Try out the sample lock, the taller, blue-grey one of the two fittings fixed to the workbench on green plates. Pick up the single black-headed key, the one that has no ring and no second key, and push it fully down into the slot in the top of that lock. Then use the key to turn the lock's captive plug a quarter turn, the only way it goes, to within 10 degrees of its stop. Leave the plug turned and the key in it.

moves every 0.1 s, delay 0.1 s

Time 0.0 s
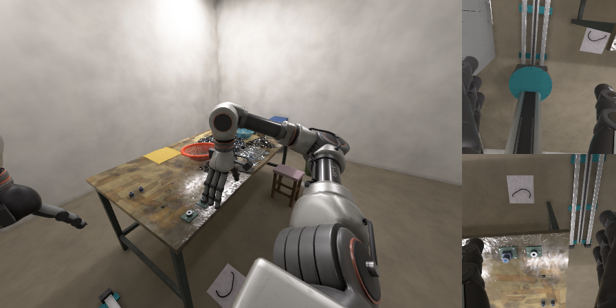C527 R496587362500600500446500416126t500425645i523574647m500574647r477574647e574555369 L400581305500600500554500584126t500576645i523426647m500426647r477426647e386535223

hold
R500498500 L500498500
R500492500e500492500 L500492500e500492500
R500484500e500484500 L500485500e500484500
R500478500e500479500 L500478500e500479500
R500474500e499477500 L500474499e501477500
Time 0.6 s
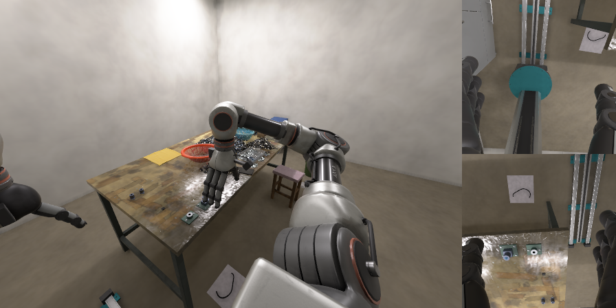C527 R496586362500600500446500416126t500425645i523574647m500574647r477574647e574556369 L400580305500600500554500584126t500576645i523426647m500426647r477426647e387535223

R500476500e499479500 L500476500e501478500
R500480500e500481500 L500480500e500481500
R500482500e500481500 L500481500e500481500
R500483500e501482500 L500483500e500482500
R500484499e500483500 L500483500e500483500
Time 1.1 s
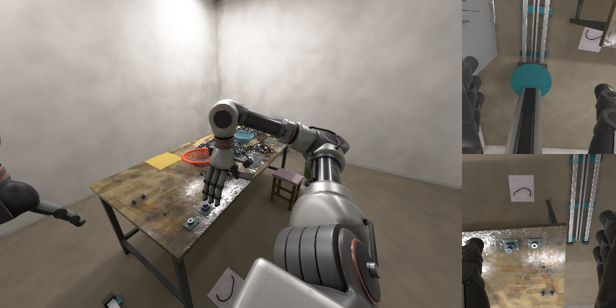C527 R496585362500600500446500416126t500425645i523574647m500574647r477574647e574555369 L400579304500600500554500584126t500576645i523426647m500426647r477426647e387534223

R500482500e500483500 L500482500e500482500
R500482500e500482500 L500482500e500482500
R500483500e500482500 L500483500e500482500
R500486500e501483500 L500486500e499484500
R500492500e502488499 Le498489500
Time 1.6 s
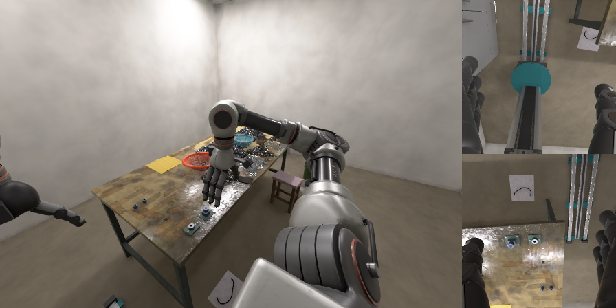C527 R496585362500600500446500416126t500425645i523574647m500574647r477574647e574555369 L400579305500600500554500584126t500576645i523426647m500426647r477426647e387534223

hold
hold
hold
hold
L500499500
B504500500
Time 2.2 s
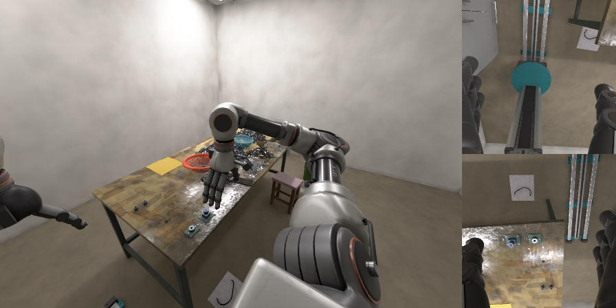C527 R496587362500600500446500416126t500425645i523574647m500574647r477574647e574555368 L400581304500600500554500584126t500576645i523426647m500426647r477426647e386535223

R500500500 B512500500
B522500500
B531500500
B540500500
B548499500
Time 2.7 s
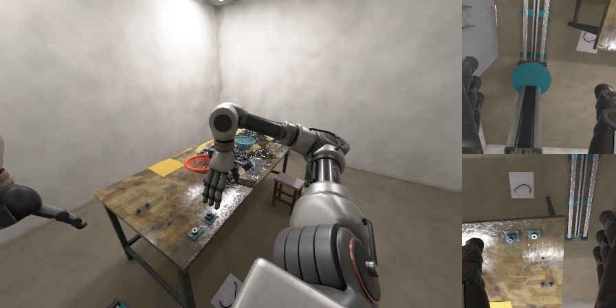C527 R495587362499600500446500416126t500425645i523574647m500574647r477574647e573556369 L400581305500600500554500584126t500576645i523426647m500426647r477426647e385535224

B554499500
B559500500
B564500500
B567500500
B568500500
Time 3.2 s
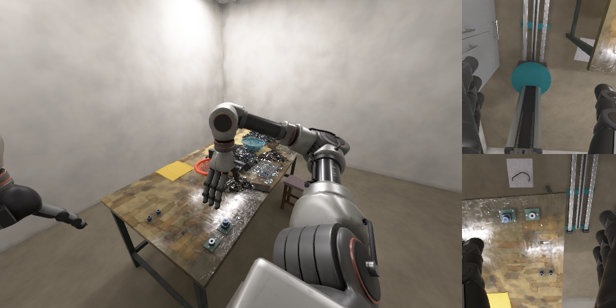C527 R495587362500600500446500416126t500425645i523574647m500574647r477574647e574555369 L400581305500600500554500584126t500576645i523426647m500426647r477426647e386535224

B567499500
B565499500
B562500500
B558500500
B553500500
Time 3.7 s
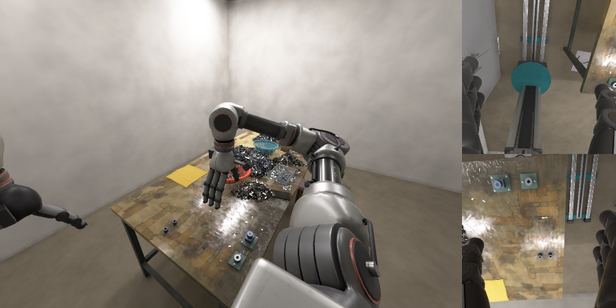C527 R496587362500600500446500416126t500425645i523574647m500574647r477574647e574555368 L400581304500600500554500584126t500576645i523426647m500426647r477426647e386535223

B546500500
B538500500
B529500500
B519499500
B509500500
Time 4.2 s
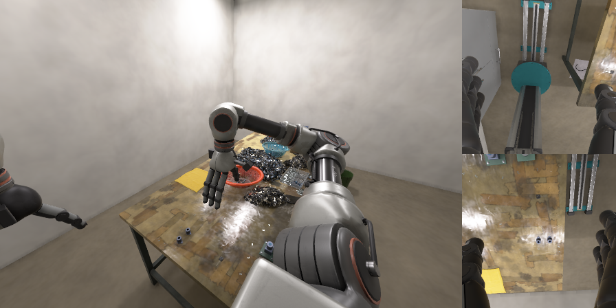C527 R496587362500600500446500416126t500425645i523574647m500574647r477574647e575555368 L400581304500600500554500584126t500576645i523426647m500426647r477426647e387535223

hold
hold
hold
hold
hold
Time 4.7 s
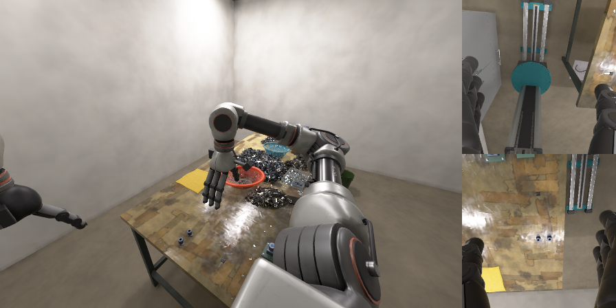C527 R496587362500600500446500416126t500425645i523574647m500574647r477574647e574555369 L400581305500600500554500584126t500576645i523426647m500426647r477426647e386535224

hold
hold
hold
hold
hold
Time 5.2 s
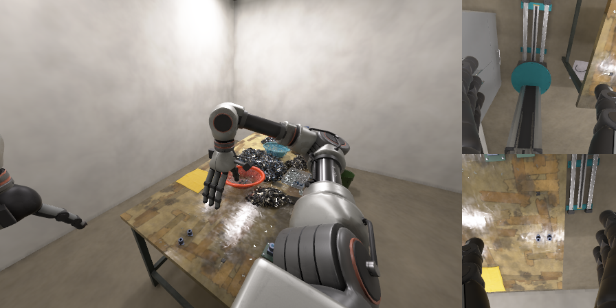C527 R496587362500600500446500416126t500425645i523574647m500574647r477574647e574555369 L400581305500600500554500584126t500576645i523426647m500426647r477426647e386535224

Ri500503499r500503499
Ri500511495r500511495
Ri500520489r500520489
Ri500519489r500519489
Ri500516489r500516489
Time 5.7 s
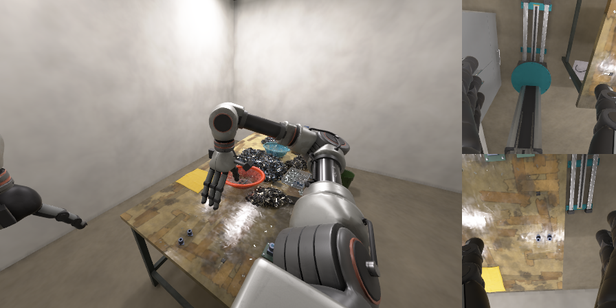C527 R496587362500600500446500416126t500425645i523584642m500574647r477584642e574555369 L400581305500600500554500584126t500576645i523426647m500426647r477426647e386535223

Ri500511491r500511491
Ri500507494r500507494
hold
Rt500501500
R500506500500497501500t500506500m500494500
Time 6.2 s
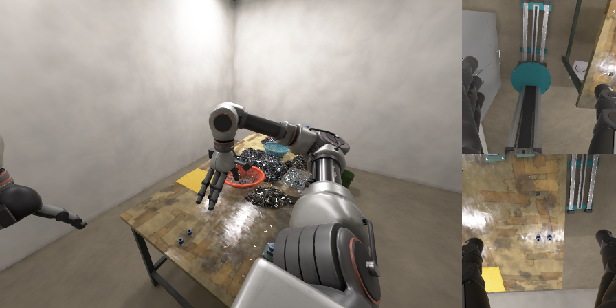C527 R496587362500600500446500416126t500424645i523602630m500574647r477602630e574555369 L400581305500600500554500584126t500576645i523426647m500426647r477426647e386535223

R500515501501493502500t500511500m500489500
R500523501501489504500t500511500m500489500
R500530501501486505500t500510499m500490499
R499533502501484505500t500508499m500489499
R499533502501483505500t500506500m500489500
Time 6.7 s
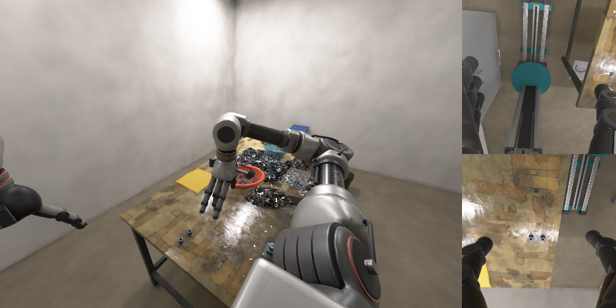C527 R495597362495600501460499408106t500437645i523602629m500560647r477602629e578561367 L400581305500600500554500584126t500576645i523426647m500426647r477426647e386535223

R499533502501483506500t500506500m500488500
R499533502500483506500t500507500m500487496
R500532502500483506500t500508500m500488492
R499532502499483506500t500509500m500488486
R499532502499483505500t500509499m500489488
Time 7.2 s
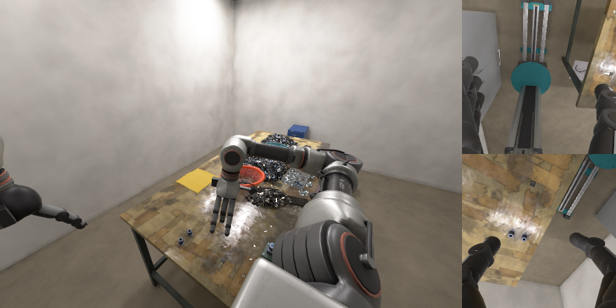C527 R494615363485599498492497400076t500446645i523602629m500540643r477602629e585569362 L400581305500600500554500584126t500576645i523426647m500426647r477426647e386535223

R499532503499484505500t500509495m500490492e508501494
R499532503499484505500t500509491m500490497e506496496
R499532502498483505500t500509489m500494499e502495499
R499532502498483505500t500512488m500495500e501493501
R499533503498484505500t500511491e496492504
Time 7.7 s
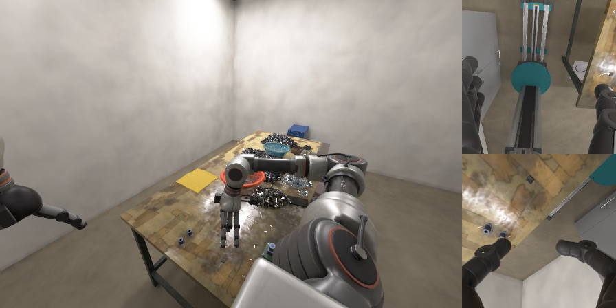C527 R494633364478597489524494403046t500461637i523602629m500524631r477602629e588569360 L400581305500600500554500584126t500576645i523426647m500426647r477426647e386535223

R499534503497484505500t500508495e492491507
R499535502496483505500t500506499e488494509
R499536503496483505500t500505501e484496512
R499536503496484505500t500505500i500500501m500498499r500500501e481497513
R499538502496484505500t500506499i500496503m500495498r500496503e477501514
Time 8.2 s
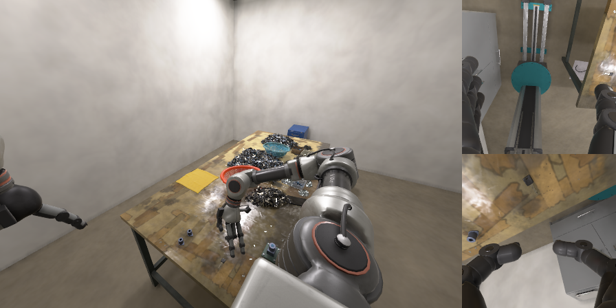C527 R493652366475594475554492416031t500473629i523602629m500522631r477602629e582566364 L400581305500600500554500584126t500576645i523426647m500426647r477426647e386535223

R499540502496484505500t500499500i500499500m500499500r500499500e472504514
R499542502495484504500t500500501i500502498m500502501r500502498e470511513
R499544502494484504500i500502498r500502498e467517513
R499541501495486504500i500503498r500503498e470518510
R499532501496490503500t500501499i500504496r500504496e477516506
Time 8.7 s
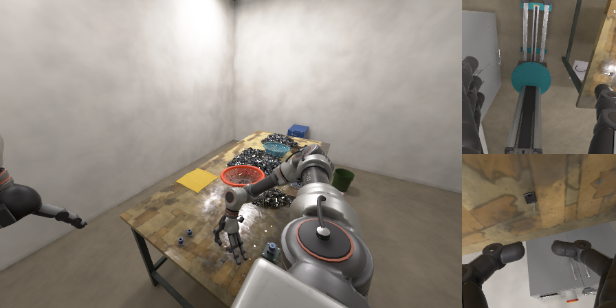C527 R492674366479588458578489438027t500476629i523599632m500521630r477599632e566569372 L400581305500600500554500584126t500576645i523426647m500426647r477426647e386534223

R500519500498494501500i500504496r500504496
R500507500
hold
hold
R500501500
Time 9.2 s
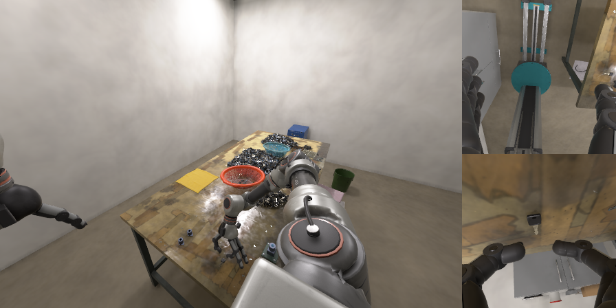C527 R492684367481586453584489447027t500476629i523602629m500522631r477602629e559575374 L400581305500600500554500584126t500576645i523426647m500426647r477426647e386535223

R501506499
R501512498500501500500
R500514498
R500514498
R500512499
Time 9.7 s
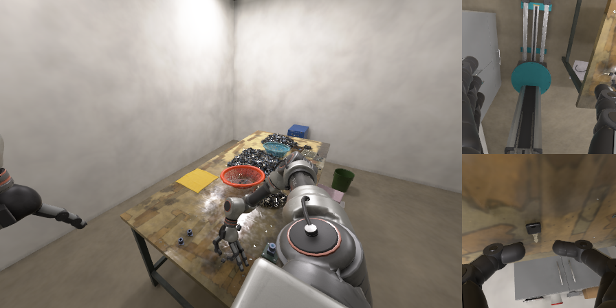C527 R492688366481586453583489446027t500476629i523602629m500522631r477602629e557577374 L400581305500600500554500584126t500576645i523426647m500426647r477426647e386535223

R500509500
R500506500
R500504500
R500502500
hold
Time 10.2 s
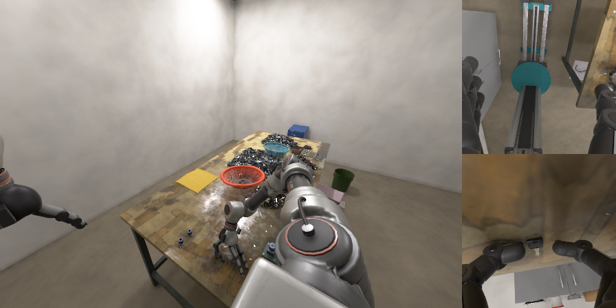C527 R492692366481586453583489446027t500476629i523602629m500522631r477602629e555579374 L400581305500600500554500584126t500576645i523426647m500426647r477426647e386535223

hold
R500501500t500500501
R500502500
Rt500499501
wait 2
Rt500504501m500495500
R500501500
Rm500495500
Rt500503500m500495500
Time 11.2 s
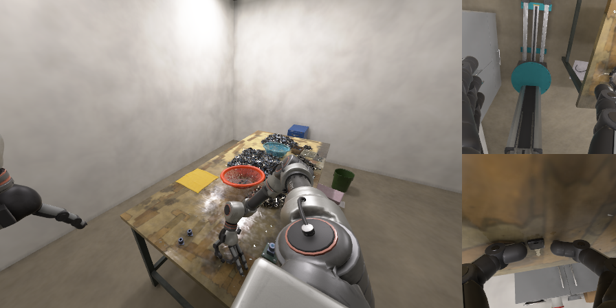C527 R492693366480586454583490446021t500479629i523602629m500519631r477602629e555579374 L400581305500600500554500584126t500576645i523426647m500426647r477426647e386535224

Rt500503500m500495500
R501501500t500503500m500495500
Rt500503500m500495500
Rt500503500m500495500
Rt500502499i500499501m500495497r500499501
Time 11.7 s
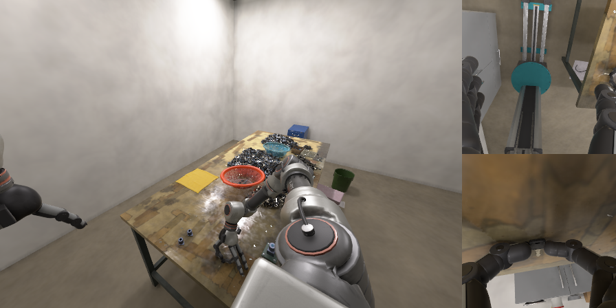C527 R492693366481586453583489446012t500483629i523602629m500513631r477602629e555579374 L400581305500600500554500584126t500576645i523426647m500426647r477426647e386535223

Rt500507496i500496503m500486491r500496503
Rt500512492i500494505m500479484r500494505
Rt500514491i500494505m500477483r500494505
R500500500t500515491i500494505m500476482r500494505
R500498500i500493505r500493505
